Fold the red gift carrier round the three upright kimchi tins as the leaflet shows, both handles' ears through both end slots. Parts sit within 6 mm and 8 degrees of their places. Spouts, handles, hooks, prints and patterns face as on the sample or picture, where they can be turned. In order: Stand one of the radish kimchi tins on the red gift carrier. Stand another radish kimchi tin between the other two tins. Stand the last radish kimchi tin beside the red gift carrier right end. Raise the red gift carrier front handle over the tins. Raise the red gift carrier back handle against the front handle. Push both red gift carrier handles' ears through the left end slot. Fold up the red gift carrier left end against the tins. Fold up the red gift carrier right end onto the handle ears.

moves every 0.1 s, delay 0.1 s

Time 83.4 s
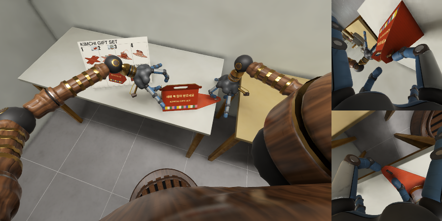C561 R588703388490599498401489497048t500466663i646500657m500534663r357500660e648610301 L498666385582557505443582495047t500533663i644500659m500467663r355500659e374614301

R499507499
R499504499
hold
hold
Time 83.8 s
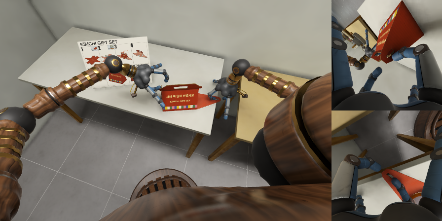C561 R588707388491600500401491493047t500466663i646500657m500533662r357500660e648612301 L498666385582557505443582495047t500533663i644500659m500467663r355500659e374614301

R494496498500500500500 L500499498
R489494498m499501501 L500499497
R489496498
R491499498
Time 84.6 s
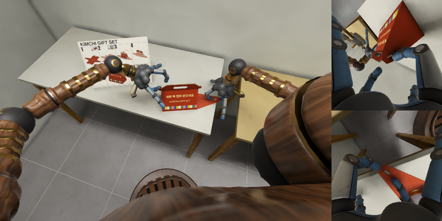C561 R584706387492600500401492493050t500464663i646500657m500534663r357500660e647613303 L498666385582557505443582495047t500534663i644500659m500467663r355500659e374614301

R495499498t500503499
R497496498t500504499 Lt500500501
R497492499t500505498
R498488499500500502500t500506498
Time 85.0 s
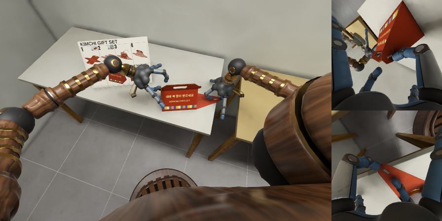C561 R583705387492600500401492493051t500463665i646500657m500534663r357500660e647612303 L498665385582558506443582495047t500534662i644500659m500467663r355500659e374614300

R497482499500500506500t500506497
R496477498499500510500t500506497 Lt500500502
R495472498499499514500t500506496
R493469498499499518500t500506496
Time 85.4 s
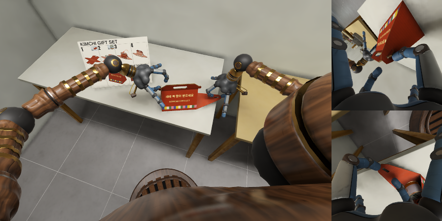C561 R582697387482598499402482493050t500464664i646500657m500534663r357500660e649610301 L497665385581558506442582495047t500533662i644500659m500467663r355500659e374614300

R491468499499500520500t500506497
R489469499498500520500 Lt500501502
R487471498498500520500t500504500e498509491
R485472498499500520500t500502502
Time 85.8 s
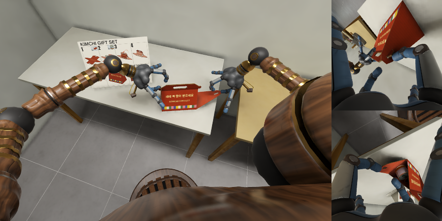C561 R579685387459591497409459493047t500468661i646500657m500534663r357500660e650612294 L497665385581558506442582495047t500533663i644500659m500467663r355500659e374614301

R484474498499500520500t500501503
R483476498499500520500t500499504
R481479497498500520500t500498503r497500497
R481480498498500519500t500498501
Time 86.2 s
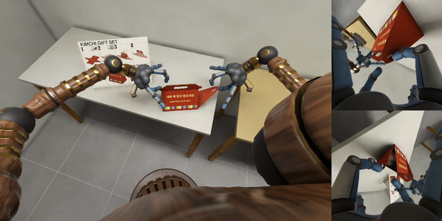C561 R571672387433574496426433494045t500469664i646500657m500534663r356500660e648618290 L498666385582558505443582495047t500534664i644500659m500467663r355500659e374614301

R480484499499500516500t500498501e489517501
R479489500500500513500t500498500r496500496e490514504 Lt500501500
R476493503500500508500t500498500r496500496
R474496505t500498500 Lt500500499
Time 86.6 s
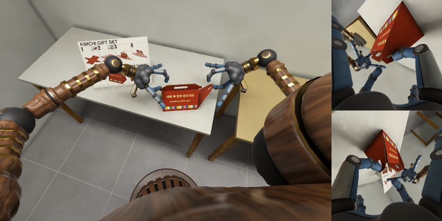C561 R562666387419558494442419496048t500467665i646500657m500534663r357500660e644626289 L498665385582557505443582495048t500534664i644500659m500467663r355500659e374614301

R473499504
R475501502 Lt500499499
R480500499r497500497
R484498498t500499501e498500506
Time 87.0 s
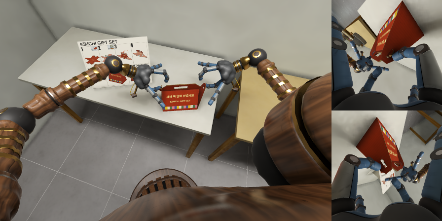C561 R551666389418557494443418496049t500465665i646500657m500534663r357500660e641628293 L498665385582557505443582495047t500534663i644500659m500467663r355500659e374615300

R487498498r496500496
R488498498t500499502
R490498498t500500501
R491498498
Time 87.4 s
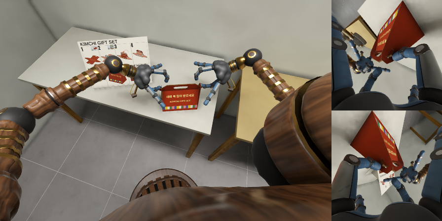C561 R546665388418557494443418496050t500464666i646500657m500534663r357500660e640629294 L498665385582557505443582495047t500534663i644500659m500467663r355500659e374614301

R493498498
R494499498t500501500
R495499498t500502500
Rt500503500
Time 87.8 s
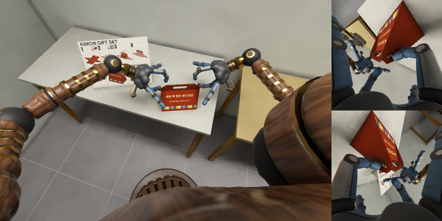C561 R545665388419558495442418496051t500464666i646500657m500534663r357500660e640629295 L497665385581558506442582495048t500534662i644500659m500467663r355500659e374614300

Lt500499501
Rt500504500
Rt500503502m500503505 L502499498t500500504m500497504
R499499498t500498510m500508512 L499499498t500506511m500491511
R503498498t500489516m500510513 L496499497t500514518m500486515
R509495498500500499500t500480515m500517511 L491496496500500501500t500521516m500483512e494495498
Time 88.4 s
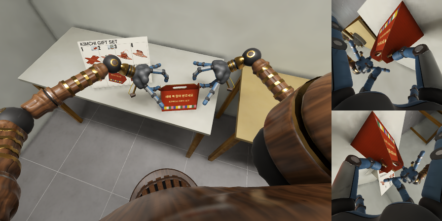C561 R545665388419558495442418496055t500465671i646500657m500540671r357500660e640629295 L496665385581558506442582495055t500536668i644500659m500461670r355500659e373614300

R514491497500500497500t500473508m500518505 L485491495500499503500t500522508m500483506e489486499
R518480495501500494500t500483500 L481480493500500507500m500487502e485473502
R518472492501500490500t500493497 L482472490500500510500t500506498e485462507
R516468491501500488500t500501496 L485468489499500511500e487456510
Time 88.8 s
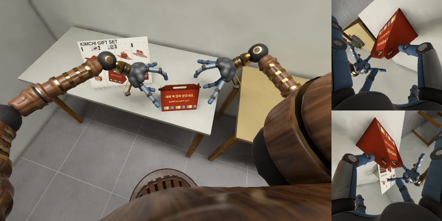C561 R551661387421562495439421495097t500439683i646500657m499556678r357500660e643625293 L491661383578562506438578495095t500559681i644500659m500444679r355500659e368608299

R512469491501500489500 L488469489499500511500e491456511
R508476493500499492500 L491477492499501509500e497467510
R505485496500499495500 L494485495499501506500e500479507
R502493498500500497500 L497493497e501491504
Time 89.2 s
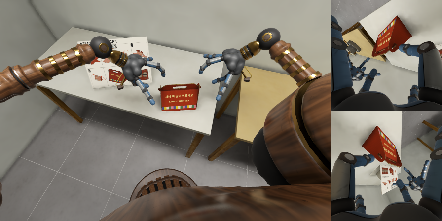C561 R557649385433574496426433494099t500441679i646500657m499559678r357500660e651611295 L485649379567574505426567494099t500560679i645500659m500441679r355500659e363590303

R500497498500500499500
hold
hold
hold
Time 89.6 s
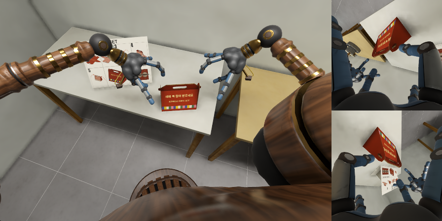C561 R558647384434575496425434494099t500441679i646500657m499559678r357500660e652609295 L485648378566575505425566494099t500560679i645500659m500440679r355500659e363587303

hold
hold
hold
hold
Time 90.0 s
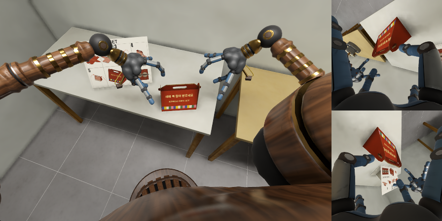C561 R558648384434575496425434494099t500441679i646500657m499559678r357500660e652609295 L485648379566575505425566494099t500560679i645500659m500440679r355500659e363587303

hold
hold
hold
hold
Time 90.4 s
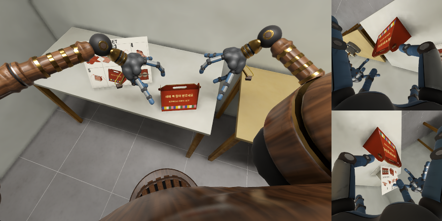C561 R558648384434575495425434494099t500441679i646500657m499559678r357500660e652609295 L485648379566575505425566494099t500560679i645500659m500440679r355500659e363587303

done
